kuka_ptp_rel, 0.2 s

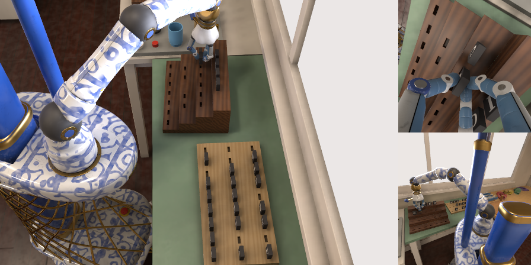R joints -55 49 17 67 -10 68 52, 293 520 144, -7 -2 -100, 94 33 -8, 7, tips 0 -17 146, 6 6 144, -6 6 144. Torso joints 519. Base. Camera 638 -535 1218, -19 55 -81, 94 33 1

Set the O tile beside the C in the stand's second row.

PTP_REL {A1 1.08, A2 -0.38, A3 0.63, A4 1.67, A5 0.52, A6 -1.88, A7 -1.16}
GRIP(0.0)
